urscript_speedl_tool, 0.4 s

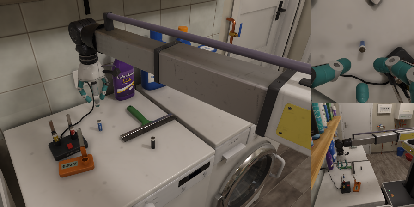R -217 467 730, 1 100 0, -65 0 -76, 35, tips 0 -25 146, 22 13 146, -22 13 146. Camera 613, 0 55 83, 100 0 0

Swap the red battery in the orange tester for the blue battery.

speedl(in_tool([0.000, 0.000, 0.093, 0.00, 0.00, 0.00]), a=5)
rq_move(193)
set_thumb([0.000, 0.000, 0.000])
set_index([0.000, 0.000, 0.000])
set_middle([0.000, 0.000, 0.000])
